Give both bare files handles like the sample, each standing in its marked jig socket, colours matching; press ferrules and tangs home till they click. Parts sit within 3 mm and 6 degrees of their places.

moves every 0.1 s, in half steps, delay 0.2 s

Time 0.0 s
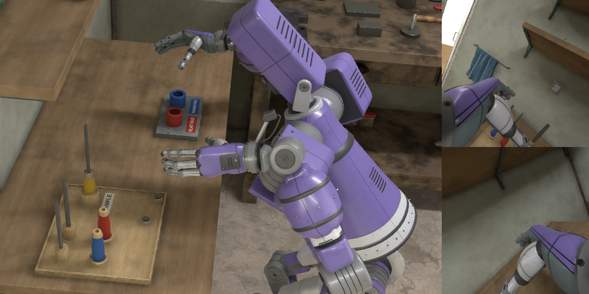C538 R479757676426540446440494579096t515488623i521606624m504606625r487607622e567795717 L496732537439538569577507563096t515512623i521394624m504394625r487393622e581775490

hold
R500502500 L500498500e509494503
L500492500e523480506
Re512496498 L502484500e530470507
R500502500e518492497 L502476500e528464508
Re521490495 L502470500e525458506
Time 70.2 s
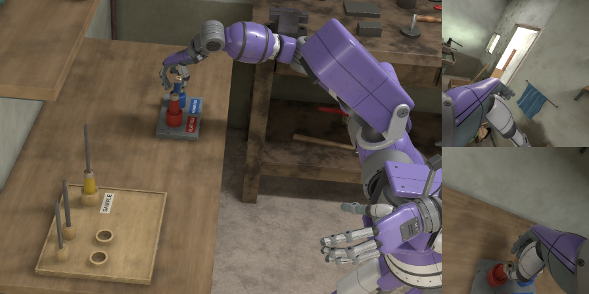C538 R483785680497600495411500546028t515526624i523569625m506569625r490540566e580753679 L563712463416538538543507590096t515512623i521394624m504394625r487393622e672745464

R481438432466506518500t499495501i500500501m500501501r500500501
R477444419466504518500
R476452411470502517500e485496494
R473460409474500514500
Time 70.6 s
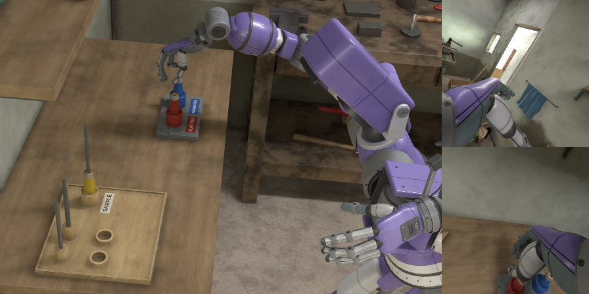C538 R479771667484595472414500550022t515530623i524567625m506567625r490540566e579751679 L563712463416538538543507590096t515512623i521394624m504394625r487393622e672745464

R470466403480498511500
R465472398483496511500
R466478400489494506500
R467482398496490503500
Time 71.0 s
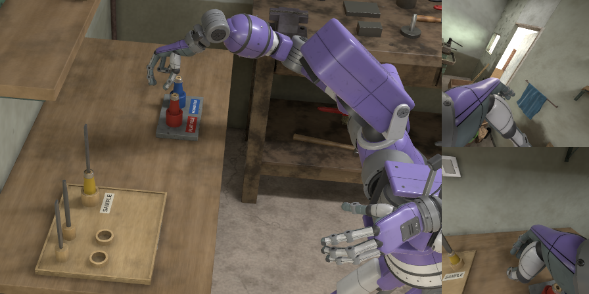C538 R473762646475586456413500550027t515526624i524568626m506568625r490540566e574751677 L563712463416538538543507590096t515512623i521394624m504394625r487393622e672745464

R469486396502486500500
R469490394508484497500
R470492389515480494500
R470492391519478493500
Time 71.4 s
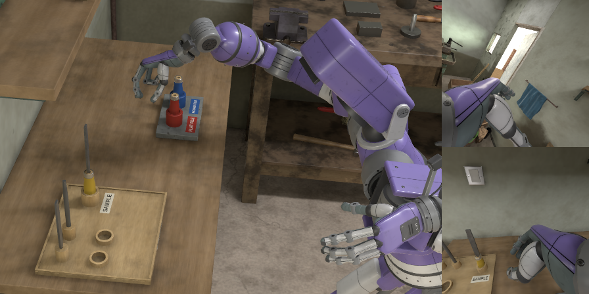C538 R466758623478585452409500542027t515526624i524568626m506568625r490540566e561753668 L563712463416538538543507590096t515512623i521394624m504394625r487393622e672745464

R473496393523476492500
R476500401527476494500
R477504408529478493500
R478508416530478495500
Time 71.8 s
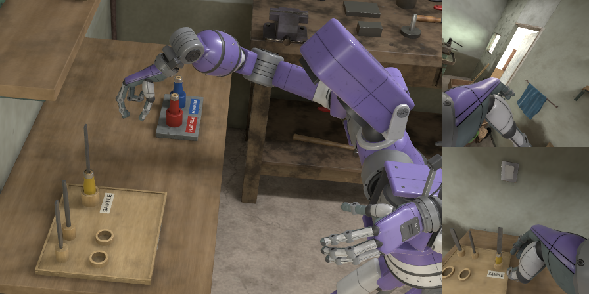C538 R460757600490593464403500526027t515526624i524568626m506568625r490540566e545749653 L563712463416538538543507590096t515512623i521394624m504394625r487393622e672745464

R481514420530478497500
R482522424530478497500
R484526436526480498500
R488526447522484500500
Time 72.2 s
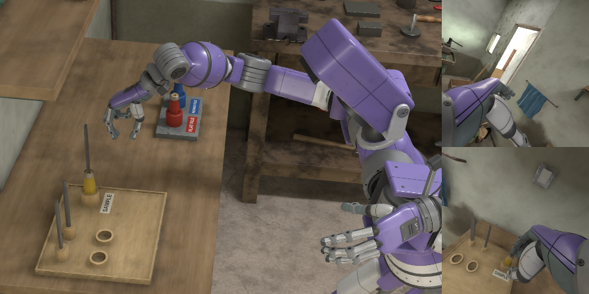C538 R456760582499599485400500509027t515526624i524568626m506568625r490540566e535742635 L563712463416538538543507590096t515512623i521394624m504394625r487393622e672745464

R491522467514490502500
R495516483508494501500
R499508492
hold
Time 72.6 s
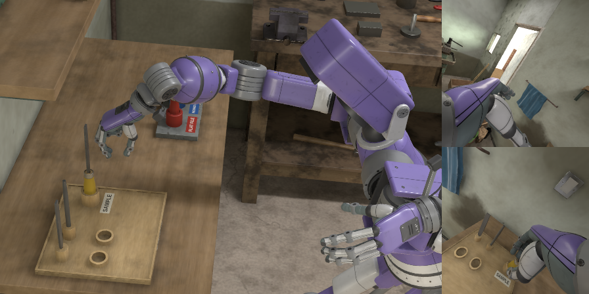C538 R453765573500600499400500499027t515526624i524568626m506568625r490540566e531740622 L563712462416538538543507590096t515512623i521394624m504394625r487393622e672745464

hold
B501499501
B508495506
B521488516
B534482527
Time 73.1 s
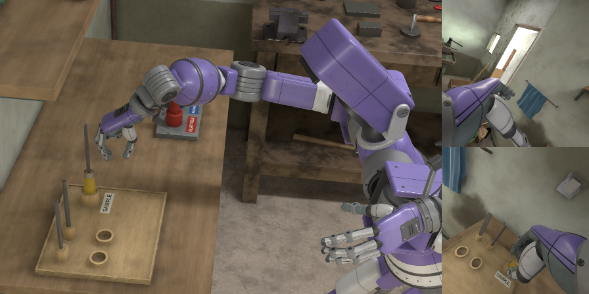C538 R453766572500600500400500498027t515526624i524568626m506568625r490540566e530741621 L564712462416538537543507590096t515512623i521394624m504394625r487393622e672745464

B544477535
B545476536
B541478533
B531483525
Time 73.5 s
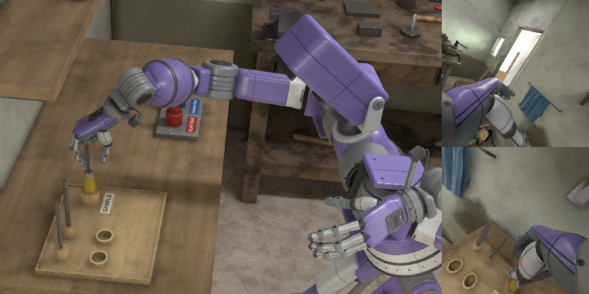C538 R436766565500600500401500489027t515526624i524568626m506568625r490540566e513741621 L556712466413538530535507593096t515512623i521394624m504394625r487393622e665745475

B519490515
R504498497
hold
hold
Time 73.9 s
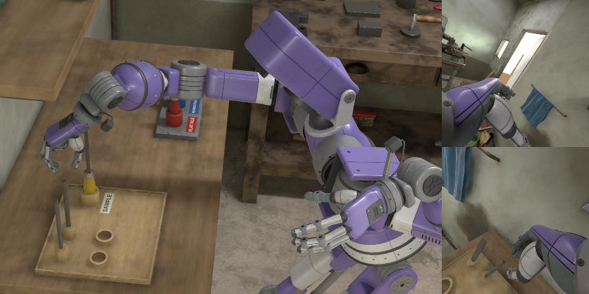C538 R423766559500600500402500483027t515526624i524568626m506568625r490540566e494741619 L549712468411539524529507595096t515512623i521394624m504394625r487393622e657745486

hold
hold
hold
hold
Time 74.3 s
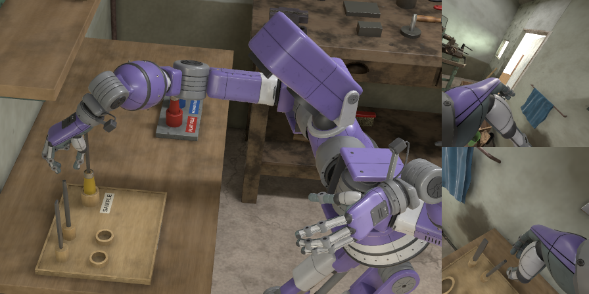C538 R425766559500600500401500483027t515526624i524568626m506568625r490540566e494741619 L551712467411538524529507595096t515512623i521394624m504394625r487393622e658745485

hold
hold
hold
hold
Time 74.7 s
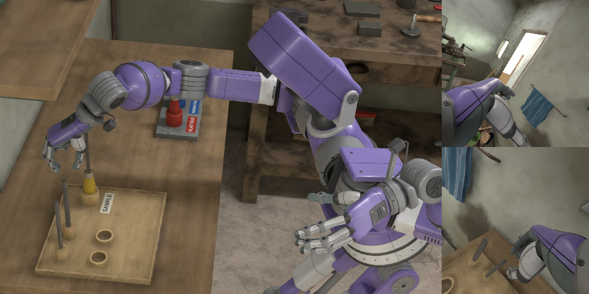C538 R425766559500600500401500483027t515526624i524568626m506568625r490540566e494741619 L550712467411538524529507595096t515512623i521394624m504394625r487393622e657745485

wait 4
R497508496
R497518492
R494530491
R492542489
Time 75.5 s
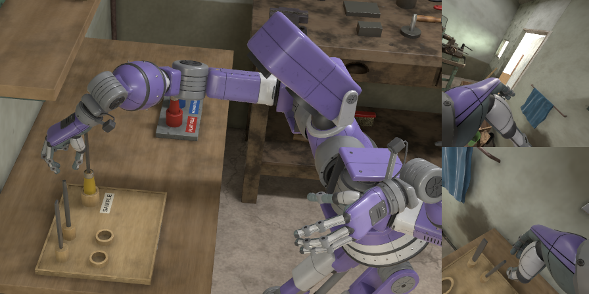C538 R424767559500600500401500483027t515526624i524568626m506568625r490540566e494741619 L550712467411538524529507595096t515512623i521394624m504394625r487393622e657745485

R495556493
R499568496t500502500i500496499m500498500
R500574500t501502500i500497499m500499500
R500572500t501507499i500495499m500497499r500500498
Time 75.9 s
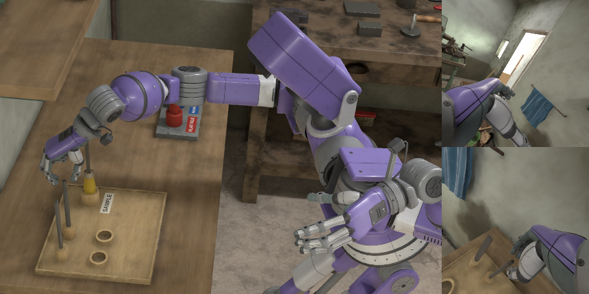C538 R423775557500600500401500483027t515526624i524568626m506568625r490540566e494745618 L550712467411538524529507595096t515512623i521394624m504394625r487393622e657745485

R500558500t500502500i500499500m500497500r500501500
R500546500t500502500i500499500m500498500r500500499
R500532500t500499501r500500501
R500520500t500503500i500496500m500496500
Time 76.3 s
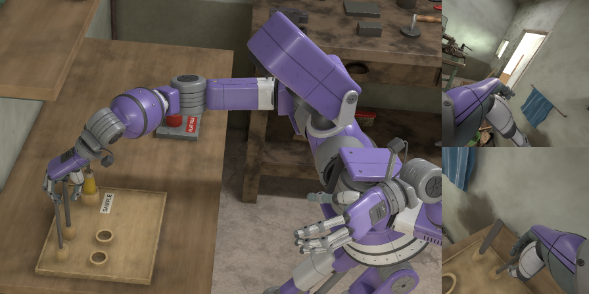C538 R423790557500600500401500483019t515531624i524563625m506565625r490540565e494753619 L550712467411538524529507595096t515512623i521394624m504394625r487393622e657745485

R500510500t500503500
Rt500504500i500496500m500496500
Rt500503500i500496500m500496500
Rt500503500i500496500m500496500
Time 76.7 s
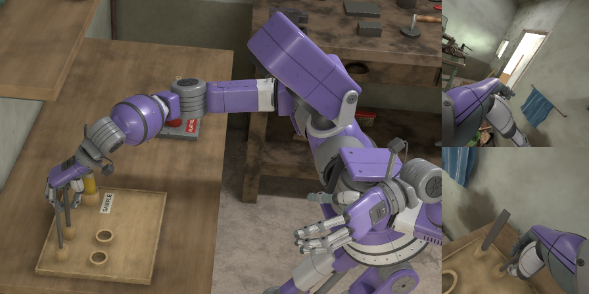C538 R423795557500600500401500483014t515532624i524561625m506561625r490540566e495755620 L550712467411538524529507595096t515512623i521394624m504394625r487393622e657745485

Rt500504500i500496500m500496500
Ri500496500m500496500
Rt500499500i500501500m500495500
Rt500504499i499499499m500499499
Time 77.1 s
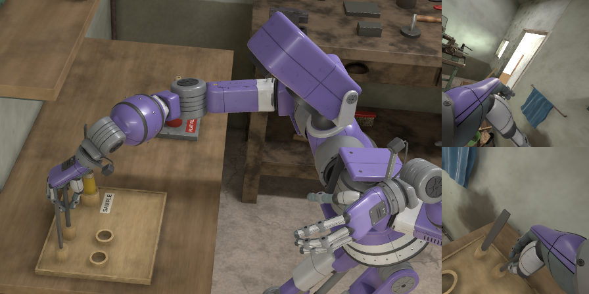C538 R423795557500600500401500483007t515535624i524557625m506557625r490540566e495755620 L550712467411538524529507595096t515512623i521394624m504394625r487393622e657745485

Rt501510497i499496498m500498498r500500498
Rt501512496m500498498r500500497
R500498500t500510497
R500488500i499494498m500496498r500500497
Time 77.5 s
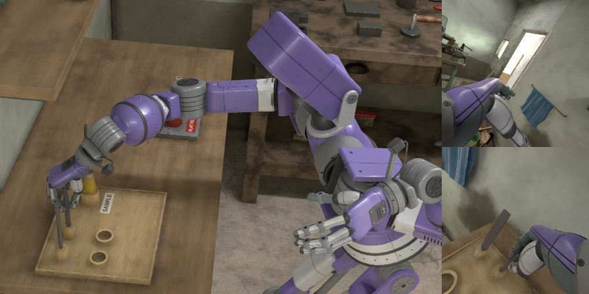C538 R423795557500600500401500483005t515536624i523556625m506555625r490540565e495755620 L550712467411538524529507595096t515512623i521394624m504394625r487393622e657745485

R500474500r500500497
R500456500t501509497
R502440502t501510497r500500497
R509424509t501511496m499495498
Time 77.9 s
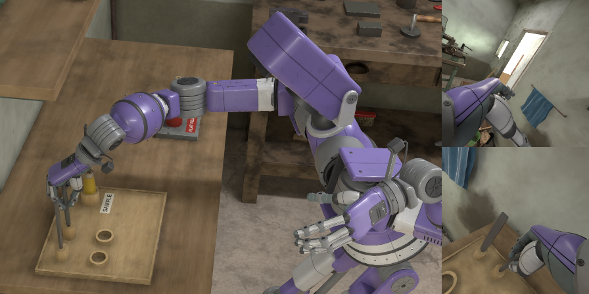C538 R423793557500600500401500483003t515537624i524556625m507555625r490540561e494754620 L550712467411538524529507595096t515512623i521394624m504394625r487393622e657745485

R519418519t502513496i498493498r500501497
R536422537e503474544
R553426552m500494497r500501498e508482564
R565440565500506498500r500501499
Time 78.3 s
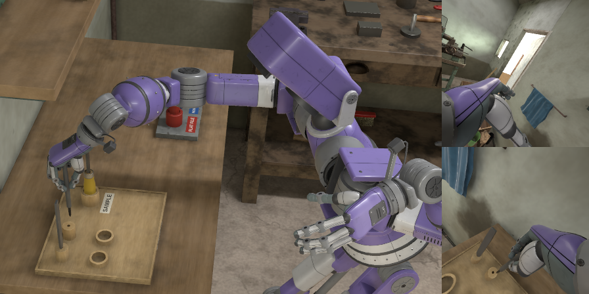C538 R425778559500600500401500483003t515538624i524555625m506555625r490541558e494746622 L550712467411538524529507595096t515512623i521394624m504394625r487393622e657745485

R570450572500512498500
R567464578500516498500
R562468583500520498500
R557474590502520498500
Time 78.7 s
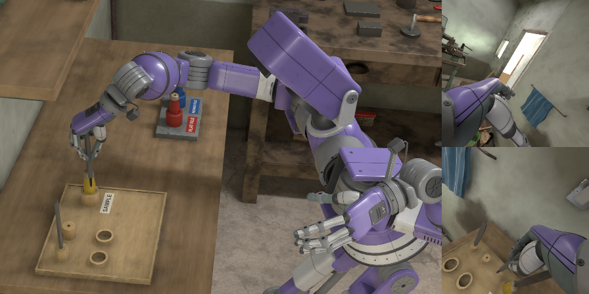C538 R439764572500600500401500487002t516538624i524556625m506555625r490542556e497743638 L550712467411538525529507595096t515512623i521394624m504394625r487393622e657745485

R552480595502520498500
R546486598500520498500
R541490605500520498500
R537494607502520498500
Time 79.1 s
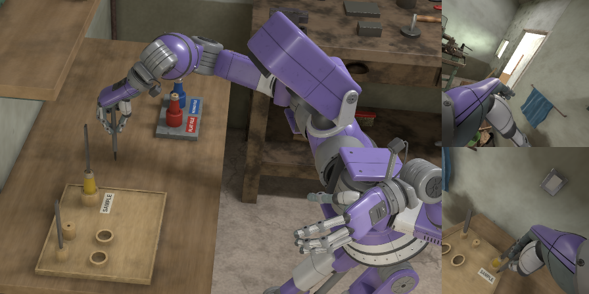C538 R451758591500600500400500502002t516538624i524556625m506555625r490542556e504741654 L550712467411538525529507595096t515512623i521394624m504394625r487393622e657745485

R533498606502520498500
R529498605500520498500
R529500607500520500500
R529498607500520500500
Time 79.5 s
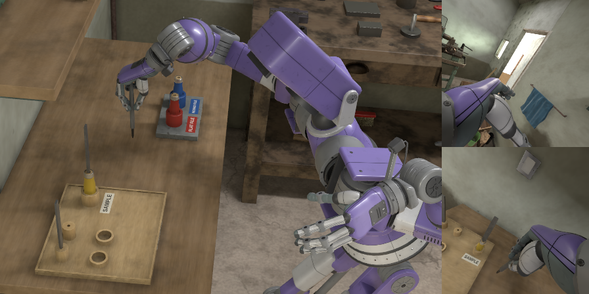C538 R459756614500600500401500517002t516538624i524556625m506555625r490542556e515742670 L550712467411538525529507595096t515512623i521394624m504394625r487393622e657745485

R529496607500520498500
R529496605502520498500
R527496605502520500500
R527496605500520500500
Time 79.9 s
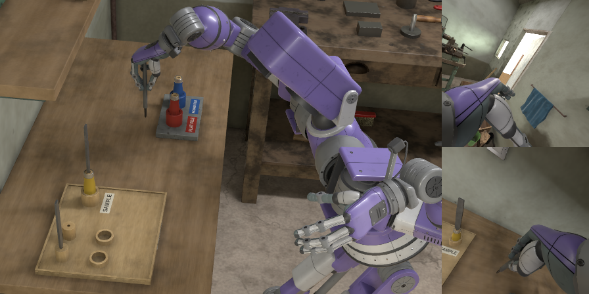C538 R466756638500600499405500532002t516538624i524556625m506555625r490542556e531742683 L550712467411538525529507595096t515512623i521394624m504394625r487393622e657745485

R529494605500518500500t500513495r500501499
R529494605502518500500
R529494605502520500500
R527496605500520500500
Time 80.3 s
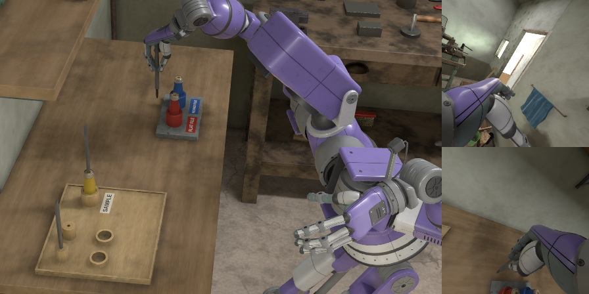C538 R472755661500600499411500545002t516538624i524556625m506555625r490542556e548741691 L550712467411538525529507595096t515512623i521394624m504394625r487393622e657745485

R530502609500520500500
R529508603500520500500e554500508
R529514603502520500500e549500504
R524522589502514500500e545500503
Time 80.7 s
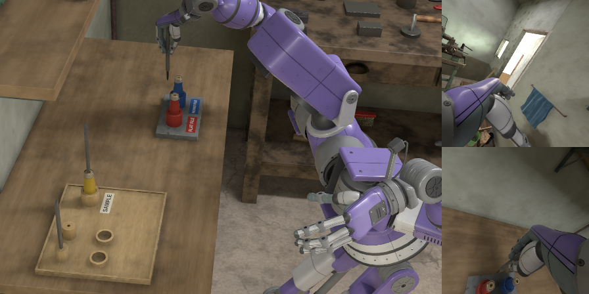C538 R479755684500600499418501558002t515538624i524556625m506555625r490543555e562740694 L550712467411538524529507595096t515512623i521394624m504394625r487393622e657745485

R522526571502508500500e541502502
R516522548
R509516529500502500500
R504508512
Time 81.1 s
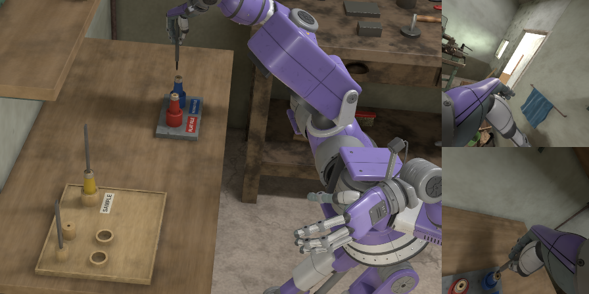C538 R484759704500600500425500566002t515538624i524556625m506555625r490543555e572740694 L550712468411538524529507595096t515512623i521394624m504394625r487393622e657745485

hold
hold
hold
hold
